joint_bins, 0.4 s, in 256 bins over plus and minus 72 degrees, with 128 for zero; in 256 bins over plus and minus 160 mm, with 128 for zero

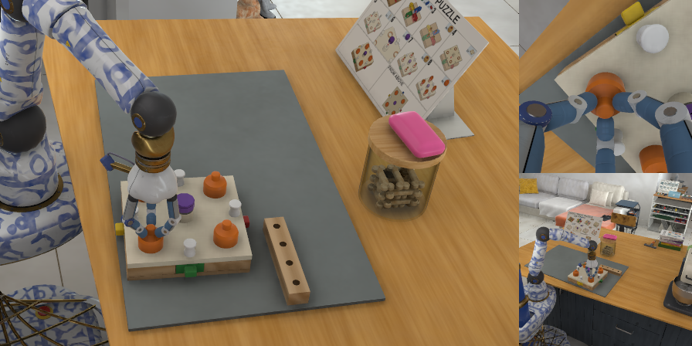R joints 60 8 2 105 -2 67 -77, 260 -342 101, -1 -2 -100, 95 31 -2, 17, tips 0 -18 146, 15 8 146, -13 8 147. Torso joints 432. Base. Camera 13 -1401 1152, 30 71 -64, 94 -32 9

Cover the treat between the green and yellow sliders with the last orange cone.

128 125 127 121 128 137 127 98 128 112 128 141 136 128 114 136 128 128 128 128 128
